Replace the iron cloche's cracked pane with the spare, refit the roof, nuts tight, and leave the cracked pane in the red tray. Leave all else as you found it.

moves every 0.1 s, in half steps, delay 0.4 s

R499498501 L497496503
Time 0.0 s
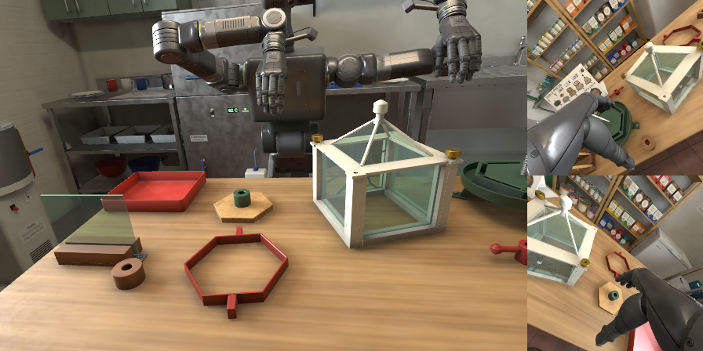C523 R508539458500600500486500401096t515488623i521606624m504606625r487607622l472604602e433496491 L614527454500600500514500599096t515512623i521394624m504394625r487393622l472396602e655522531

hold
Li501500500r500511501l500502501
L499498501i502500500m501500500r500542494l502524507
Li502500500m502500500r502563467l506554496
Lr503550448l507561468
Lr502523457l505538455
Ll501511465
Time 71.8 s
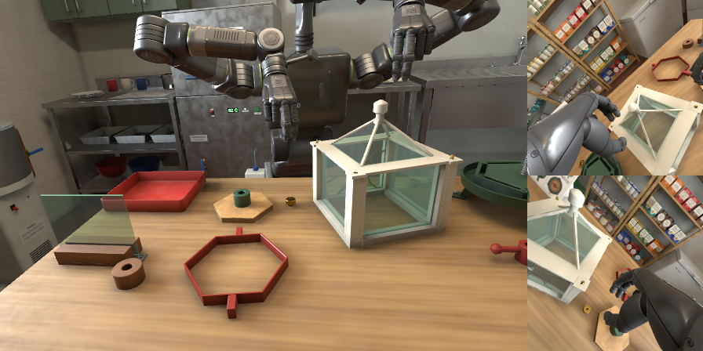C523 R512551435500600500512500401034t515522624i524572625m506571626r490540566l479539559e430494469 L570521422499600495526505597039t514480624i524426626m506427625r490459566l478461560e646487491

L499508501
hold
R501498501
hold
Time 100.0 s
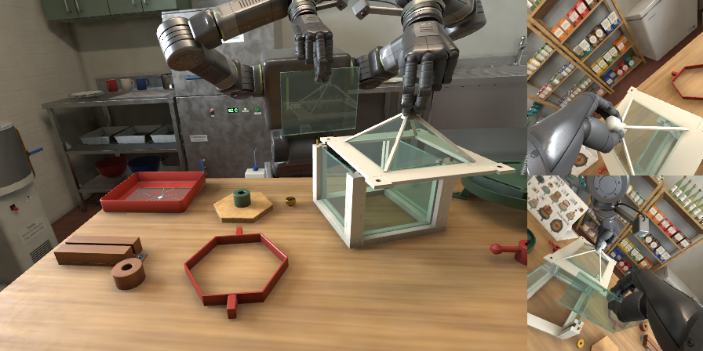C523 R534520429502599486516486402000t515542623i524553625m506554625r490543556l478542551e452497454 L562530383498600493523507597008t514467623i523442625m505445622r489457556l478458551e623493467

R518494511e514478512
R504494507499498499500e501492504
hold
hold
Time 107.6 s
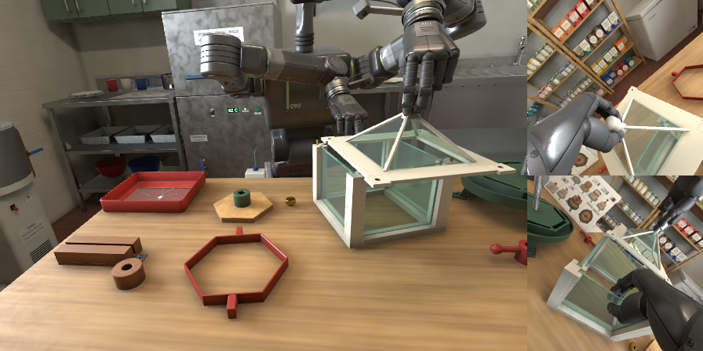C523 R555566438504599483520483404003t515539624i524556626m506557625r490543556l478542551e474506447 L562530383498600493523507597009t514467623i523442625m505445622r489457556l478458551e623493467

R466424496503504500500i500502500m500501500r500501503l500500502 L498490507
R437438491507504502500r500500502 L497492514
R407462485507506502500r500500502 L496492525
R394480483506506500500r500500502l501500501 L496492534500498500500
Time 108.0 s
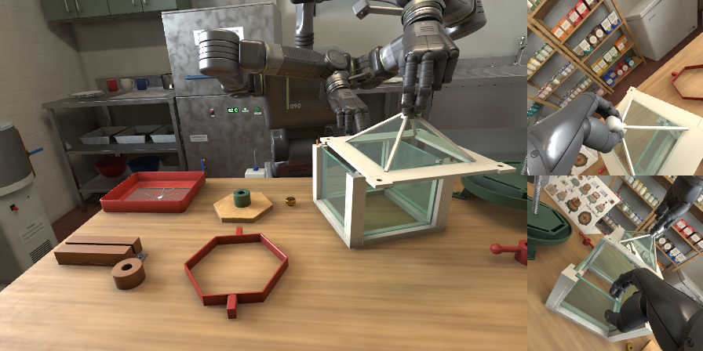C523 R555560438504599483520483404034t515523624i524571625m506572625r490540561l478540556e473504448 L562530383498600493523507597009t515467623i523442625m505445622r489457556l478458551e623493467

R390496482506506500500 L497490544
R393506482507506502500l500500501 L497492555500498500500
R400526484507506502500l500499501 L496492566500498500500t501484495
R410548485507506502500 L496492572500496500500e527484529
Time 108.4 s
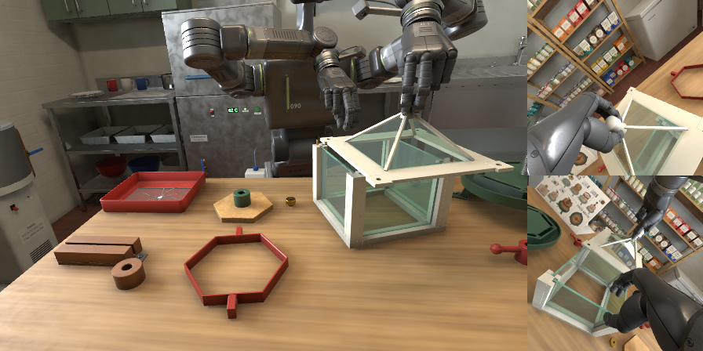C523 R544548436503599486518486403038t515520624i524573625m506573625r490540565l478540558e461498451 L562530385498600493523507597009t515467623i523442625m505445622r489457556l478458551e624492468

R430572489507506502500 L497494571e522480529
R451590491507506502500 L496494566
R473602495507506502500 L499494558501498501500
R489604500507506502500 L500496547
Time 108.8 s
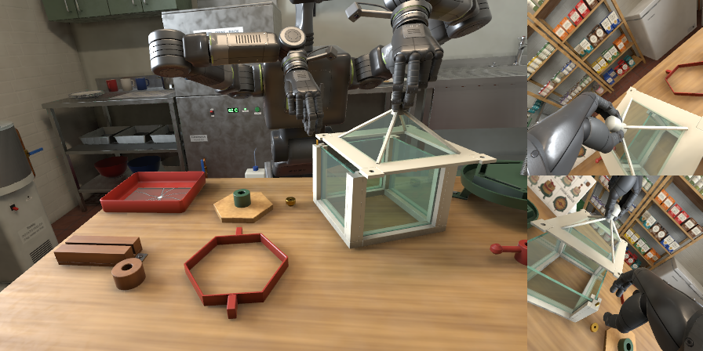C523 R523550432502600491513490401038t515520624i524573625m506573625r490540566l478539559e439503457 L561530395498600493522507597009t515467623i523442625m505445622r489457556l478458551e629491472

R499598501507506502500e508548485 L502498537500498500500
R501584501e512540486 L499502528
R501560501503504500500 L498502518501498499500
R500538503 L498502510
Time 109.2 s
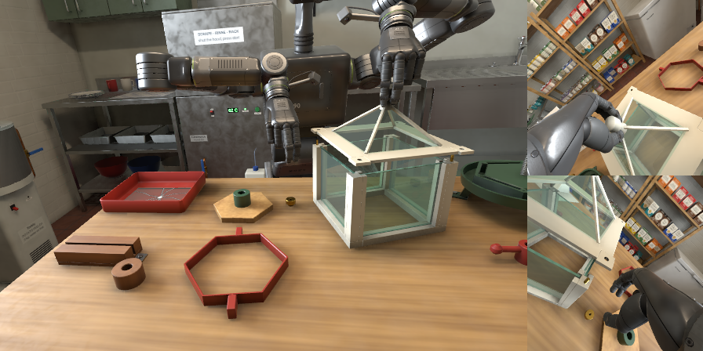C523 R512565430501600495510495401038t515520624i524573625m506573625r490540566l478539560e430514460 L561531407499600493520507598009t514467624i523442625m505445622r489457556l478458551e634488478

R499516501
hold
hold
hold
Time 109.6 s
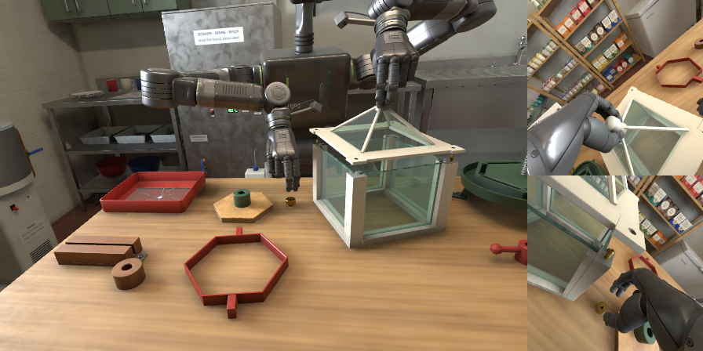C523 R512585430500600500506500400038t515520624i524573625m506573625r490540566l478539560e432523458 L561533413499600493519507598009t514467624i523442625m505445622r489457556l478458551e636488479

hold
L501492501
R501496501
R503496500
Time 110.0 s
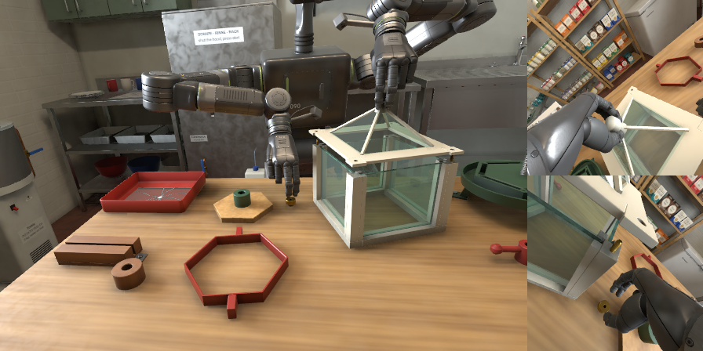C523 R512587430500600500506500400038t515520624i524573625m506573625r490540566l478539560e432524457 L561533413499600494518507598009t514467624i523442625m505445622r489457556l478458551e635488479

hold
hold
hold
hold
L501494504499502501500
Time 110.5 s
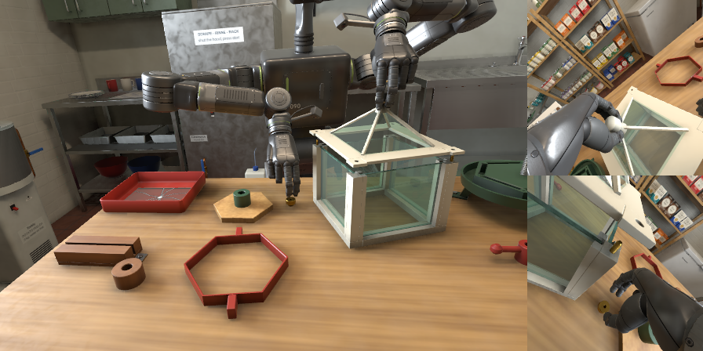C523 R512587430500600500506500400038t515520624i524573625m506573625r490540566l478539560e432524457 L561533413499600494518506598009t514467624i523442625m505445622r489457556l478458551e636488479

L501498504
L501500504500502500500
L500502503
L500502503
L500502503
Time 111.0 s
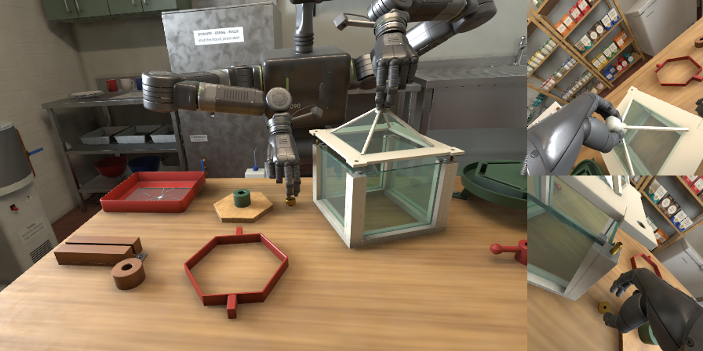C523 R512587430500600500506500400038t515520624i524573625m506573625r490540566l478539560e432524457 L561533413499600493519507598009t514467624i523442625m505445622r489457556l478458551e636488479

L500500503
L500502503
L500502503
L500502503
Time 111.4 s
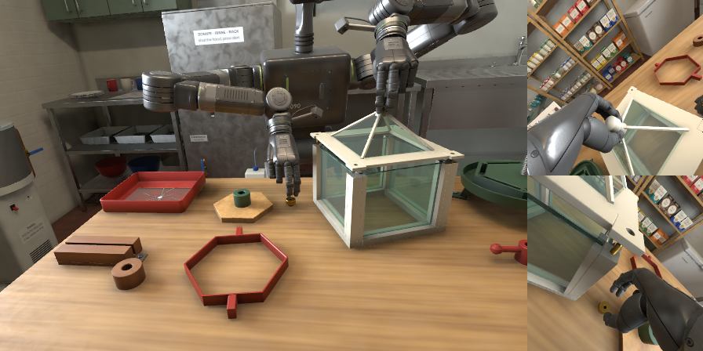C523 R512587430500600500506500400038t515520624i524573625m506573625r490540566l478539560e432524457 L561536413499600494520507598009t514467624i523442625m505445622r489457556l478458551e636489479

L500502503
L500502503e499500499
L500502503e499500499
Le499500499
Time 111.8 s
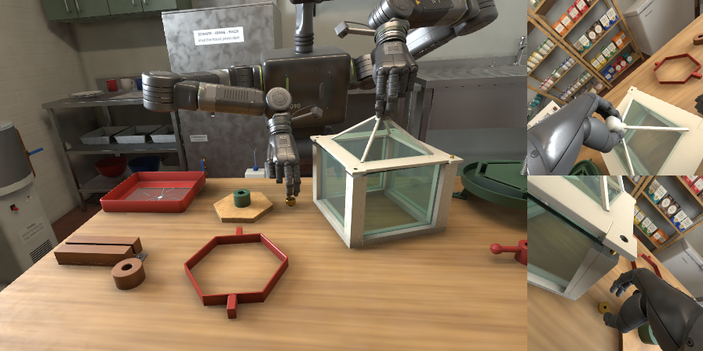C523 R512587430500600500506500400038t515520624i524573625m506573625r490540566l478539560e432524457 L561538413499600494520507598009t514467624i523442625m505445622r489457556l478458551e637490479

L501498501
hold
hold
L500492503
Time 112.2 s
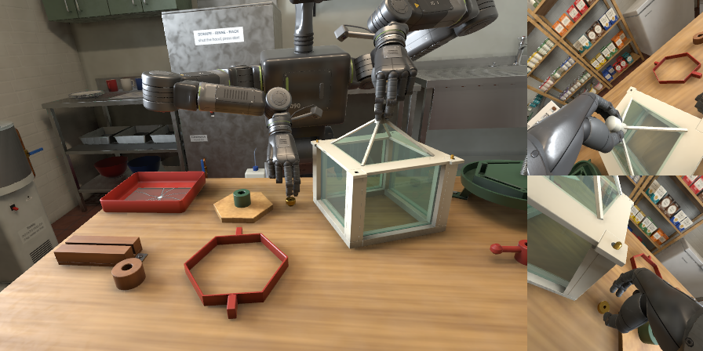C523 R512587430500600500506500400038t515520624i524573625m506573625r490540566l478539560e432524457 L561539413499600493520507598009t515467624i523442625m505445622r489457556l478458551e637490479

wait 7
L501494501t500485495i499510496m500505498
L501502501t500493498i500505498m500502499
Lt500501500i499500500m500499500
Li499498500
Lt500502500i499498500m500498500
Lt500502500i500498500m500497500
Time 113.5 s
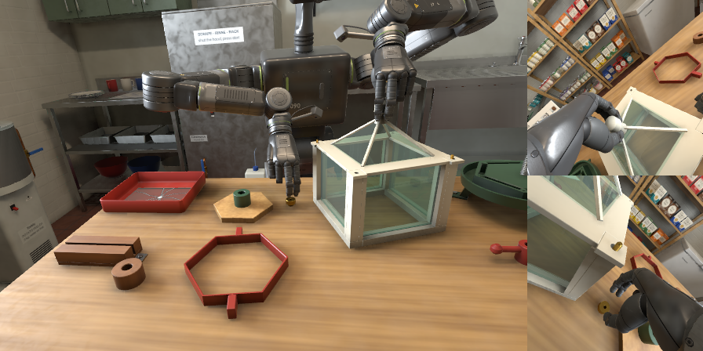C523 R512587430500600500506500400038t515520624i524573625m506573625r490540566l478539560e432524457 L561539413499600493520507598009t515467624i523442625m505445622r489457556l478458551e637490478

Lt500504500i500496500m500496500
L500496503t500509500i500489500m500488502r500501502l501502502
L500486503i500489501m501487503r500502506l500501503
L500470503t501506500m501489502r500501504l501502506
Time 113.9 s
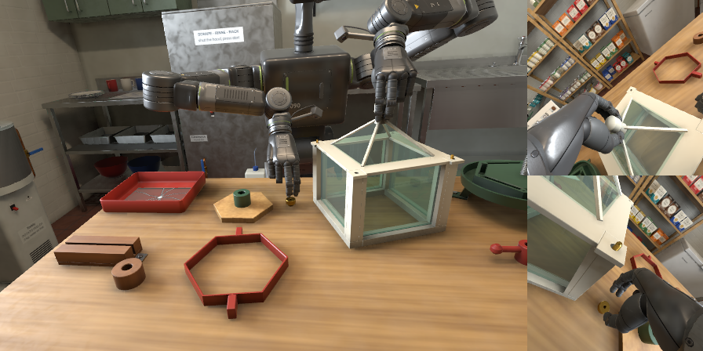C523 R512587430500600500506500400038t515520624i524573625m506573625r490540566l478539560e432524457 L561540413499600493520507598012t514469624i523440625m505444622r489457556l478458551e637491478

L500444503m501494501r500501503l500501504
L505426509i500499500r500500502
L531438531500502500500l500500502e526486536
L562464557501506499500r500500502e557502559
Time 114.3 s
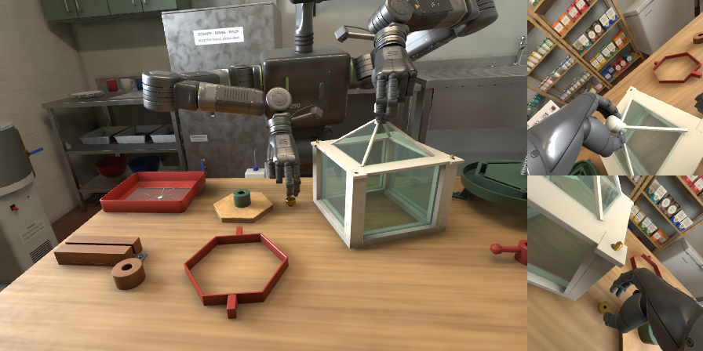C523 R512587430500600500506500400038t515520624i524573625m506573625r490540566l478539560e432524457 L561539413499600493520507598030t514477624i523431625m505433624r490459559l478459553e637490478

L585486574501506499500r500500502l501500502e577522571
L591492580503506500500r500500502e581534578
L589498578503506500500r500500502l501500501e576544579
L586502578e569548583
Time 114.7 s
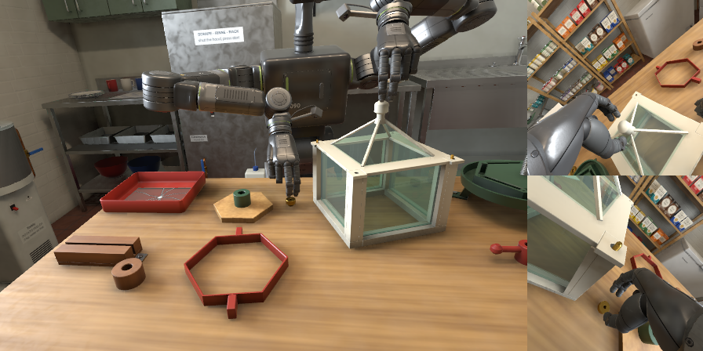C523 R512587430500600500506500400038t515520624i524573625m506573625r490540566l478539560e432524457 L563528415499600493520507598037t515479624i523427626m506427625r490459562l478461557e638487482

L585514577503506497500
L579530574503506497500
L569556562504508499500
L555578547504506499500
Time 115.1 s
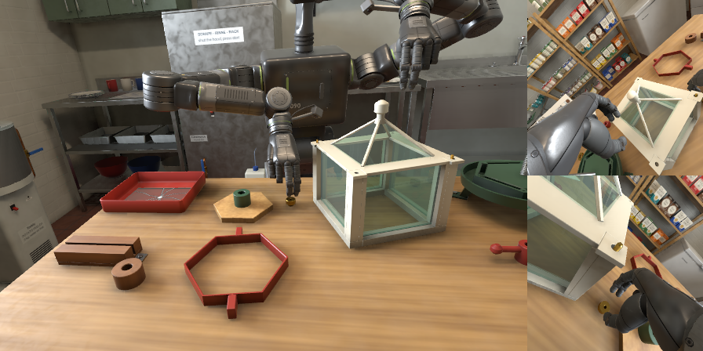C523 R512587430500600500506500400038t515520624i524573625m506573625r490540566l478539560e432524457 L580526430498600494524506597038t515480624i523427626m506427625r490459565l479461559e653493497

L533598529504506499500
L516610518501506499500
L504612507501506499500
L500614503501506499500
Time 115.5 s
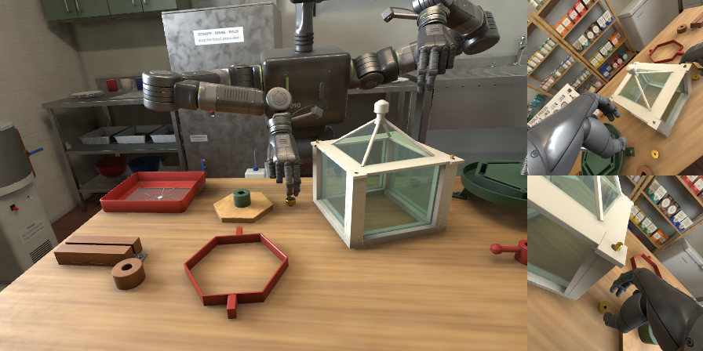C523 R512587430500600500506500400038t515520624i524573625m506573625r490540566l478539560e432524457 L596532444499600496528504596038t515480624i523427626m506427625r490459565l479461559e665507514

L499612501501506499500
L499612501501504499500
L499606501501504499500e502516496
L499596501501504499500e500510492
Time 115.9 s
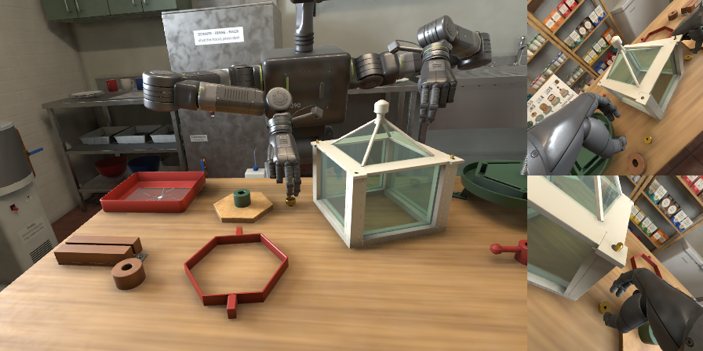C523 R512587430500600500506500400038t515520624i524573625m506573625r490540566l478539560e432524457 L601554448499600498532502595038t515480624i523427626m506427625r490459565l479461559e669519522

L499568501500504500500e499506493
L499542501
L499518501
hold
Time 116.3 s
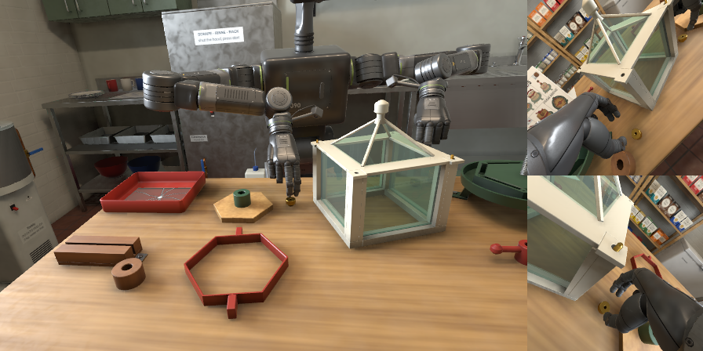C523 R512587430500600500506500400038t515520624i524573625m506573625r490540566l478539560e432524457 L601576448500600499536501593038t515480624i523427626m506427625r490459565l479461559e670524522

hold
hold
hold
hold
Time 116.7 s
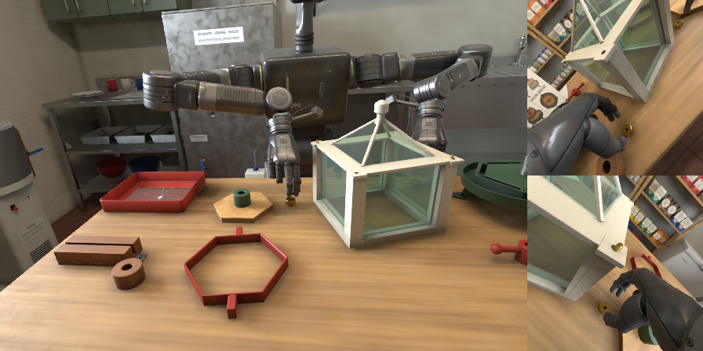C523 R512587430500600500506500400038t515520624i524573625m506573625r490540566l478539560e432524457 L601587448500600500537500593038t515480624i523427626m506427625r490459565l479461559e670525521

L497496500
hold
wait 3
R497508503 L497506503
R497518503 L497518503
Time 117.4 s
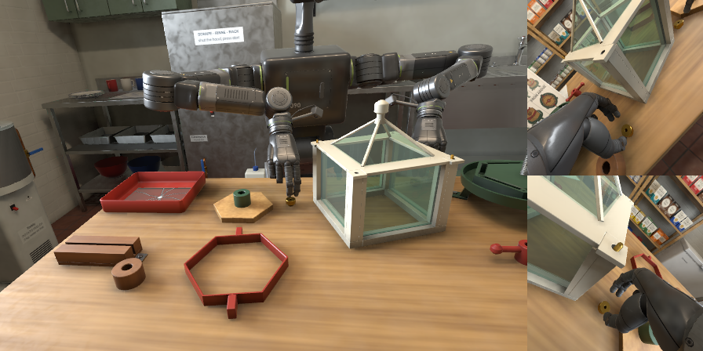C523 R512587430500600500506500400038t515520624i524573625m506573625r490540566l478539560e432524457 L601587448500600500537500593038t515480624i523427626m506427625r490459565l479461559e670525521

R498530504 L496530504
R498534504 L498536504
R497534503 L498532504
R497526503 L500524503
R499512501 L499512501500500500500
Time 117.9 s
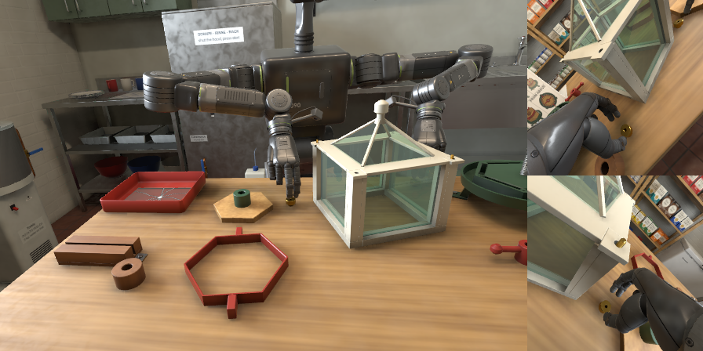C523 R512589430500600500506500400038t515520624i524573625m506573625r490540566l478539560e432525457 L601589448500600499537500593038t515480624i523427626m506427625r490459565l479461559e670526520

hold
hold
hold
hold
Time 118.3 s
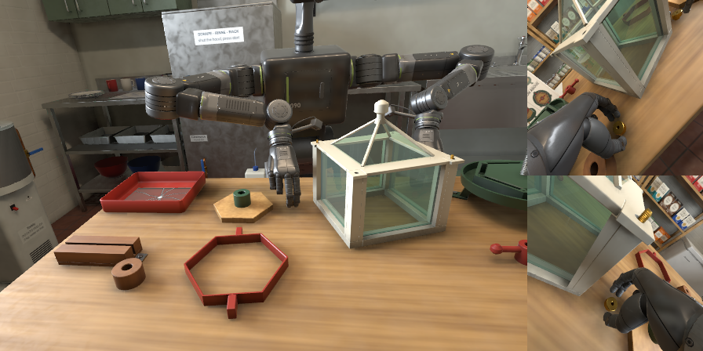C523 R512595430500600500506500400038t515520624i524573625m506573625r490540566l478539560e433529457 L601595448500600500537500593038t515480624i523427626m506427625r490459565l479461559e670527519

hold
R497500500
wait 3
Rt500503500i500498500m500497500 Lt500498501i500503500m500502501
Rt500505500i500496500m500495500 Lt500496501i500505500m500504501
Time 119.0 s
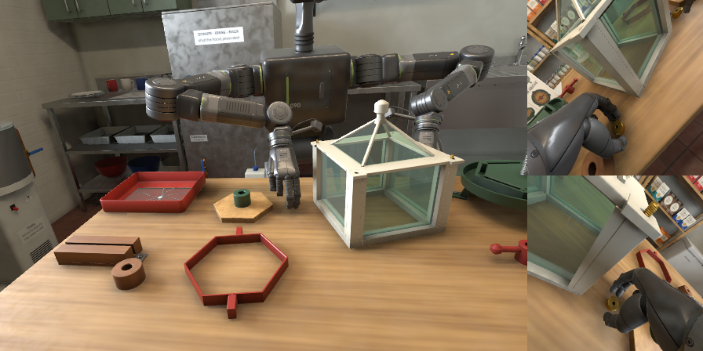C523 R512596430500600500506500400038t515520624i524573625m506573625r490540566l478539560e433530457 L601596448500600500537500593038t515480624i523427626m506427625r490459565l479461559e669527519

Rt500505500i500496500m500495500 Li500505500m500505500
Rt500505500i500496500m500495500 Lt500495500i500505500m500506500
Rt500505500i500496500m500495500 Lt500494500i500505500m500506500
Rt500505500i500496500m500495500 Lt500494500i500506500m500505500
Rt500505500i500496500m500495500 Lt500494500i500506500m500506500
